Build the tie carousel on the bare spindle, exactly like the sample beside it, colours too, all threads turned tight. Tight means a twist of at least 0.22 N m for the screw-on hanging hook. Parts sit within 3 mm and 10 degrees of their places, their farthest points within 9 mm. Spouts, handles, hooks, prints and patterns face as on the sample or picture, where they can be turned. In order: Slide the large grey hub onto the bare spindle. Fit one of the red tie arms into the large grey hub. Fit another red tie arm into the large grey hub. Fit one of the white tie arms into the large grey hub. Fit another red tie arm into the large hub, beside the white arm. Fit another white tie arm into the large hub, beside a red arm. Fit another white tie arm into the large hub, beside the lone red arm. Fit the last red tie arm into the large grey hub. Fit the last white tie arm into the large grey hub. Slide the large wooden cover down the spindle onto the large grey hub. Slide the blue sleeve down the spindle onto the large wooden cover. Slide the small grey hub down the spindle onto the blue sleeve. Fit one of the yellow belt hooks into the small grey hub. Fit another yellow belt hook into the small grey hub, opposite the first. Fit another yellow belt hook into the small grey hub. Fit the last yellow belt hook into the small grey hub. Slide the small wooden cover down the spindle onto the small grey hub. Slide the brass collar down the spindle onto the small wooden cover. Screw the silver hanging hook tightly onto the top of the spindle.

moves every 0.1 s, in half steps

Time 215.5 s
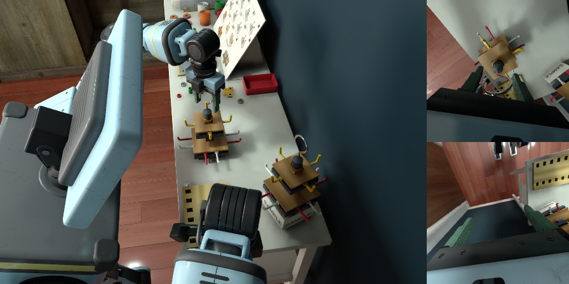C548 R506666319499600500487500599110e483627246 L492694462500600501584501446062e426657499

L500500500500388500500
L500498500499388498500
L500500500499388498500
L500502500500388500460e499492498
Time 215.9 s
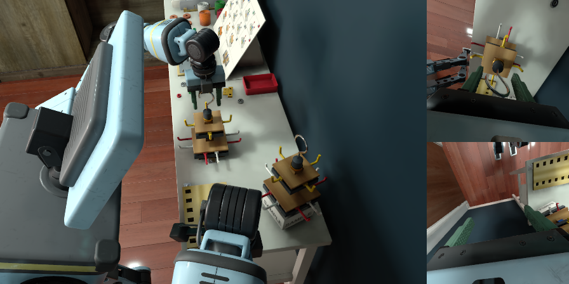C548 R506666319499600500487500599110e483627247 L492694462501600501596499526062e425657499

L500500500500390500460
L500498500500398500460
L500500500500434500460
L500500500500476500472
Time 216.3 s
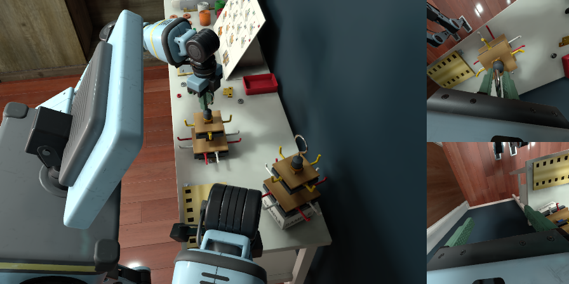C548 R506666319499600500487500599110e483627247 L492694462501600501557498582014e425656498

hold
hold
hold
hold
L500500500500546500500
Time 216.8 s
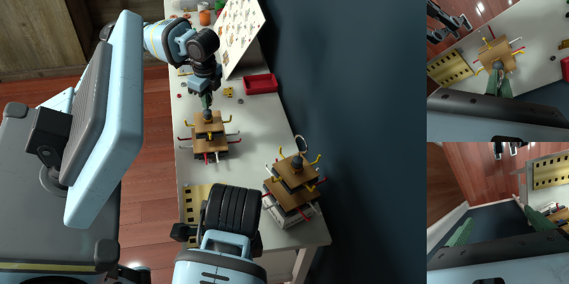C548 R506666319499600500487500599110e483627247 L492694462500600501556499583004e425656498

L500502500500592500500
L500502500500610500500e499496498
L500502500500612500500
L500502500502612499500
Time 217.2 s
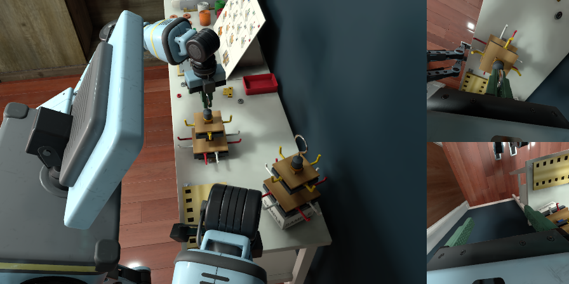C548 R506666319499600500487500599110e483627247 L492694462500600501598500522004e425656498

L500502500502612499500
L500502500500612500500
L500502500500612500500
L500500500502612499500e502500499
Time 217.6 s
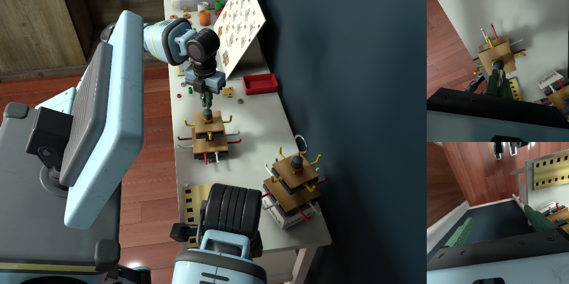C548 R506666319499600500487500599110e483627247 L491694462500600501582500442004e426658499

L500500500502612499500
L500500500500612500500
L500500500500612500500e497498499
L500500500500612500500
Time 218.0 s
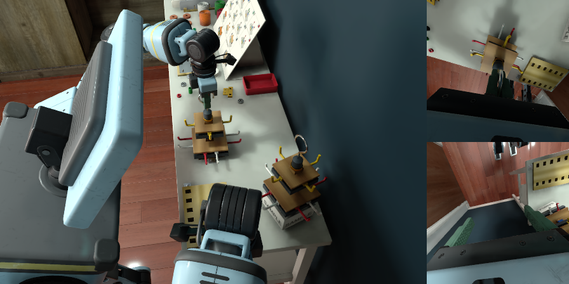C548 R506666319499600500487500599110e483627247 L491694462500600501522501402004e426658499

L500500500500604500516
L500500500500566500500
hold
hold
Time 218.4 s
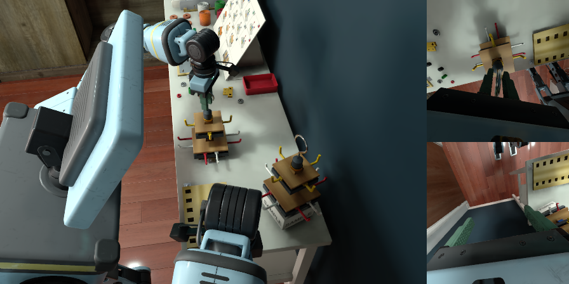C548 R506666319499600500487500599110e483627247 L491694462500600501462501407020e426658499

L500500500500492500540
L500500500500454500540
L500500500500412500528e499494498
L500502500500392500500
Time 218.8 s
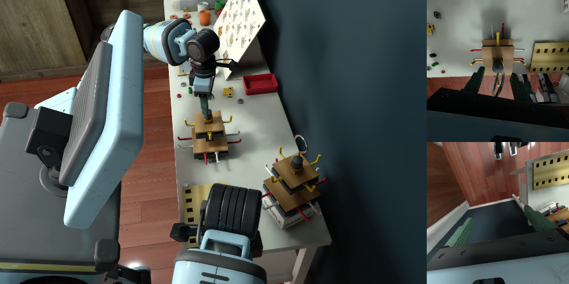C548 R506666319499600500487500599110e483627247 L491694462500600501495501400061e426658499

L502500499502388499500
L500500500500388500500
L500500500499388498500
L500500500500388500500e497494499
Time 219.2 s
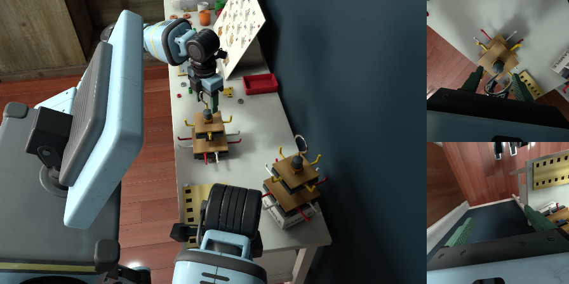C548 R506666319499600500487500599110e483627247 L491694462501600501571500429062e426658499

L500500500500388500500
L500500500500390500500
L500502500500388500500
L500500500500388500500e499494498
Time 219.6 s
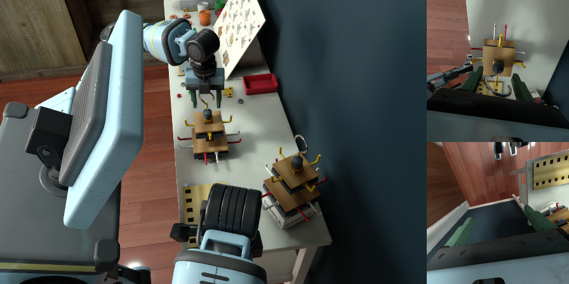C548 R506666319499600500487500599110e483627247 L491694462500600501600500495062e426657499

L500500500500388500460
L500498500500388500460
L500500500500396500460
L500500500500436500460
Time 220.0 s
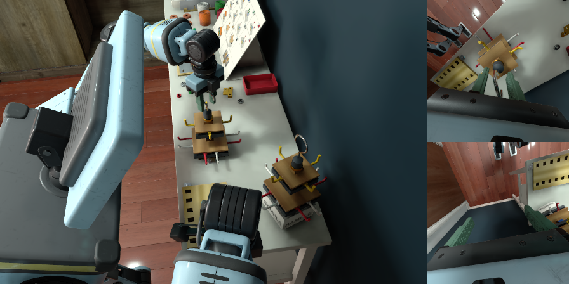C548 R506666319499600500487500599110e483627247 L491694462500600501564499576031e426657498

L500500500500476500469
hold
hold
hold
hold
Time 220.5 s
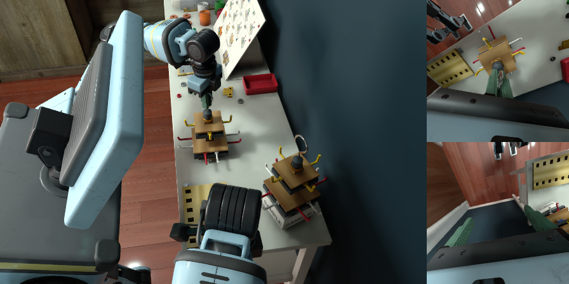C548 R506666319499600500487500599110e483627247 L491694462500600501556499583004e426657498

hold
L500500500500544500500
L500500500500590500500e497494499
L500500500500606500500
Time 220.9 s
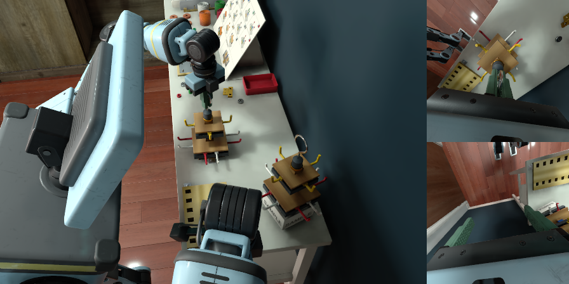C548 R506666319499600500487500599110e483627247 L491694462500600501585499552004e425657498

L500500500500606500500
L500500500500606500500
L500500500500606500500
L499500498500608500500
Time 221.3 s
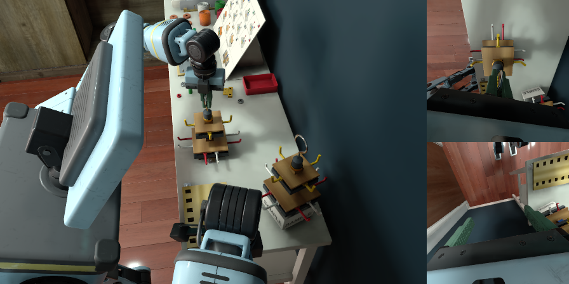C548 R506666319499600500487500599110e483627247 L492694462500600501597500476004e426657499

L499500498500608500500e497496499
L500500500500606500500
L500500500500606500500
L500500500500606500500
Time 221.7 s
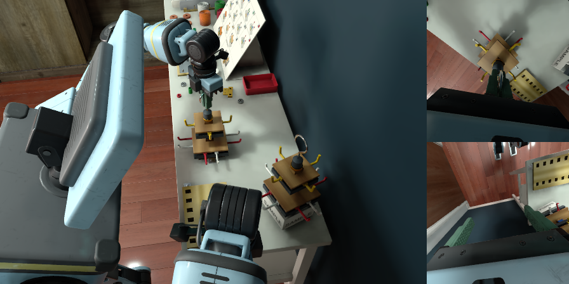C548 R506666319499600500487500599110e483627247 L492694462500600501550501414004e426657499

L500500500500608500500
L500500500500608500500e502500499
L499500498500600500516
L499500498502562499500
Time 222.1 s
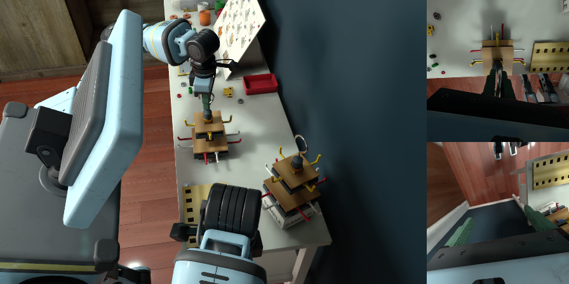C548 R506666319499600500487500599110e483627247 L492694462501600501479501402018e426658499

hold
hold
L501500502500492500540
L501500502500454500540
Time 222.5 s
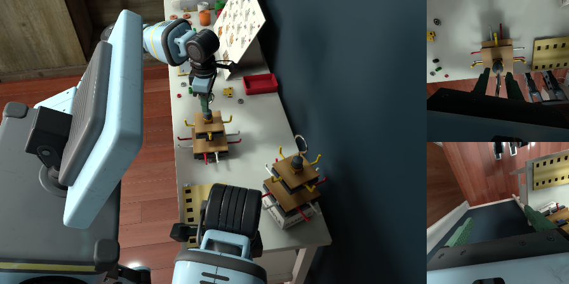C548 R506666319499600500487500599110e483627247 L492694462501600502482502402041e426658499

L500500500500412500528e499494498
L500500500500392500500
L500500500500388500500
L500500500500388500500
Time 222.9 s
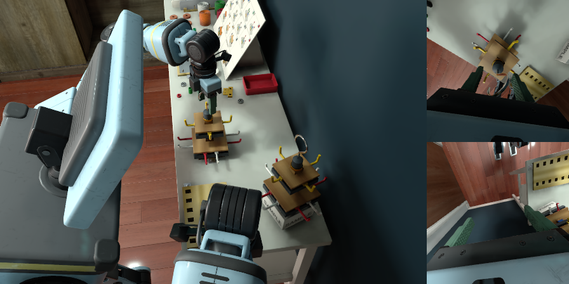C548 R506666319499600500487500599110e483627246 L492694462500600502557501418062e426658499

L500500500499390498500e497496499
L500500500499388498500
L500500500500388500500
L500502500500388500500
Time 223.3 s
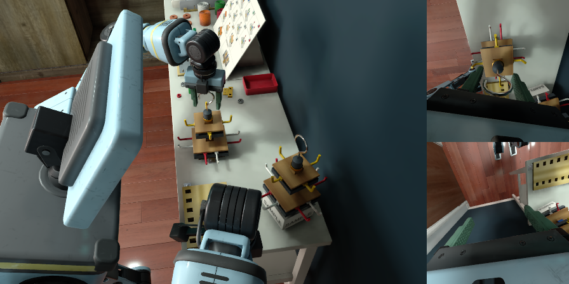C548 R506666319499600500487500599110e483627247 L492694462500600502599500487062e426657499

L500500500499388498500e499496498
L500500500499388498500
L499498498500388500460
L500500500500390500460
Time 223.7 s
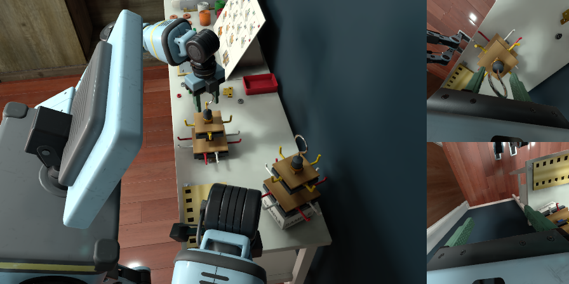C548 R506666319499600500487500599110e483627247 L492694462500600502576498565047e426657499

L500500500500398500460e497494499
L500500500500434500460
hold
hold
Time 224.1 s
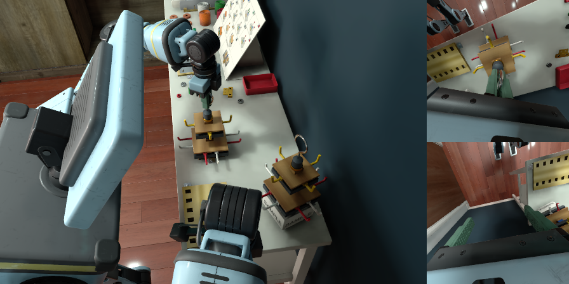C548 R506666319499600500487500599110e483627247 L492694462500600502545498589005e426656498

hold
L500500500500500500500
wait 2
L500500500500544500500
L500500500500580500500
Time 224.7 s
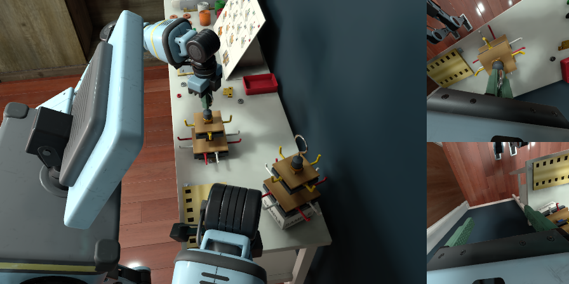C548 R506666319499600500487500599110e483627247 L492694462500600501556499583004e426656498

L500500500500568500500
L500500500500540500500
L500500500500526500500
L500500500500524500500
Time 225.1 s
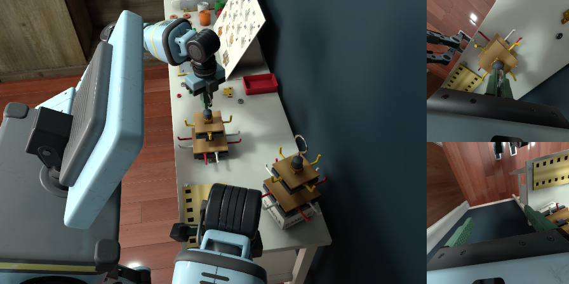C548 R506666319499600500487500599110e483627247 L492694462500600501583499555004e426657499

L500500500500524500500
L500500500500522500500
L500500500500522500500
L500500500500524500500e497494499
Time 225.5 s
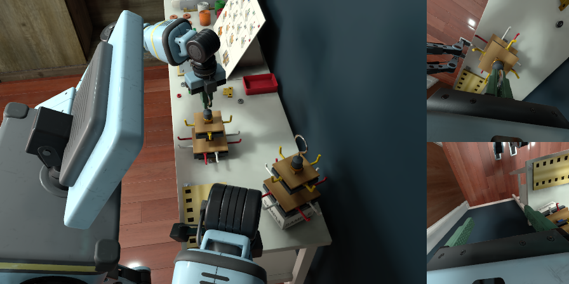C548 R506666319499600500487500599110e483627247 L492694462500600501591499541004e426657499

L500500500500524500500
L500500500500522500500
L500500500500518500500
L500500500500512500500
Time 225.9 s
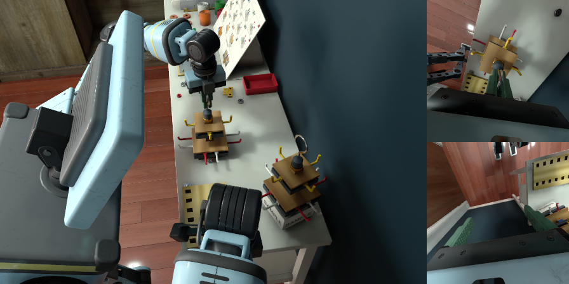C548 R506666319499600500487500599110e483627247 L492694462500600501596500527004e426657498

L500500500500508500500
L500500500500508500500
L500500500500510500500
L500500500500510500500
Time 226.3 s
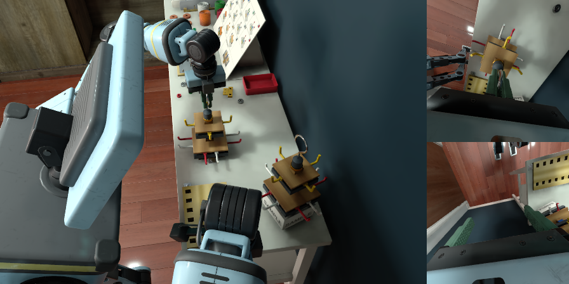C548 R506666319499600500487500599110e483627247 L492694462500600501597500523004e426657498

L500500500500510500500
L500500500500510500500
L500500500500508500500
L500500500500508500500
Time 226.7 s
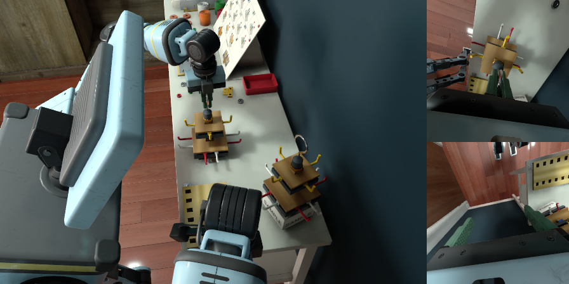C548 R506666319499600500487500599110e483627247 L492694462500600501599500517004e426657498

L500500500500510500500
L500500500500510500500
hold
hold
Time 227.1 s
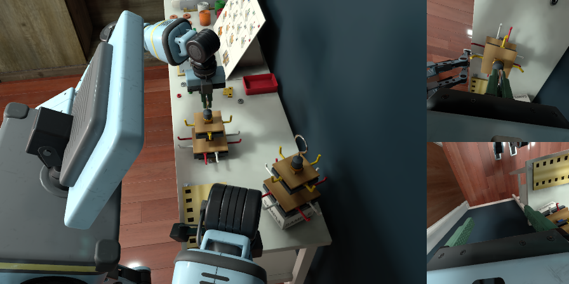C548 R506666319499600500487500599110e483627247 L492694462500600501599500513004e426657499

L500500500500502500524
hold
hold
hold
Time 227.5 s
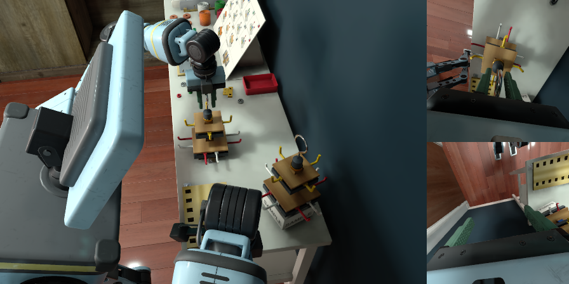C548 R506666319499600500487500599110e483627247 L492694462500600501599500512028e426657499

L500496500
L500480500
L500456500500498500500
L500430500
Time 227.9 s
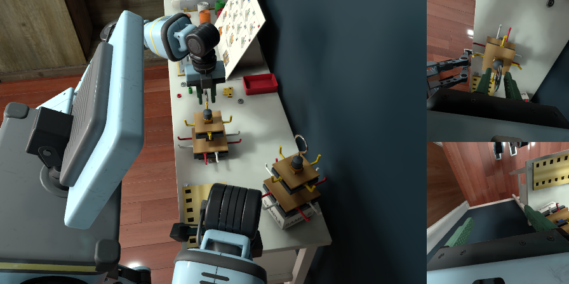C548 R506666319499600500487500599110e483627247 L492690462500600501599500513028e426656498

L501410502
L510408517e521464488
L522422538e517464488
L536456565
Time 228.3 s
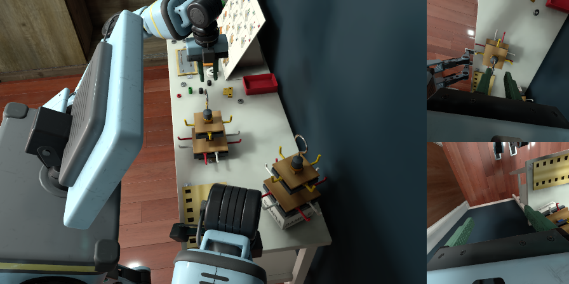C548 R506666319499600500487500599110e483627247 L495670468500600501599500513028e430649496

L545488585
L540508596
L521522598
L480538582
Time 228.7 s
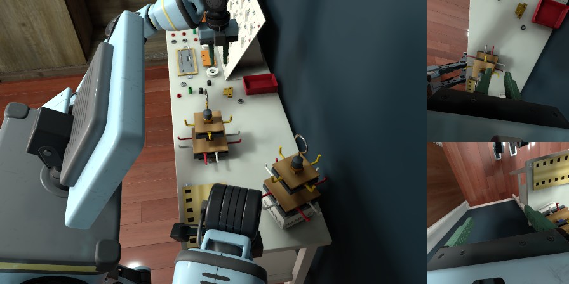C548 R506666319499600500487500599110e483627247 L501672488499600501599501513028e432649496

L442552562
L419558539
L411558521
L407558514
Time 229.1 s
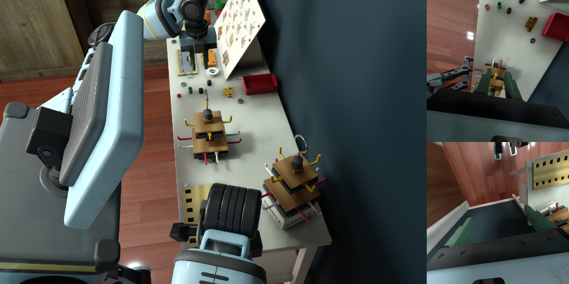C548 R506666319499600500487500599110e483627247 L483684496500600501599500513028e416660500

L408556511
L412552509
L418550509
L435538508
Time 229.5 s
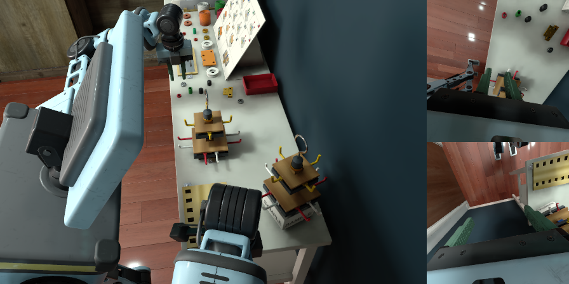C548 R506666319499600500487500599110e483627247 L465696498500600502599500514028e396670499

L456526505498500501500
L477512504
hold
L500500500500500500500
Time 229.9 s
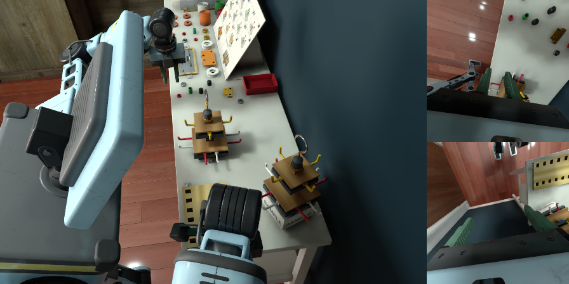C548 R506666319499600500487500599110e483627247 L461698498500600501599500513028e389673498

hold
hold
hold
hold
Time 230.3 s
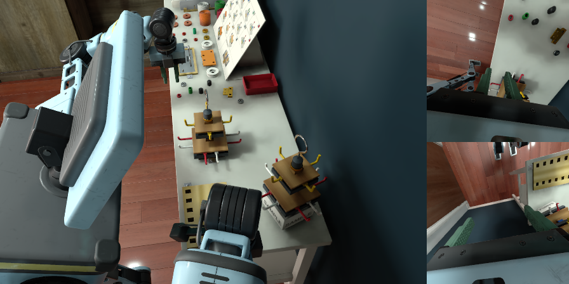C548 R506666319499600500487500599110e483627247 L461698498500600501599500513028e389673498

hold
hold
hold
hold
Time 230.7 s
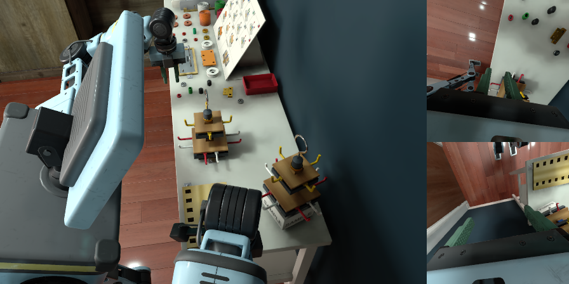C548 R506666319499600500487500599110e483627247 L461698498500600501599500513028e389673498

done
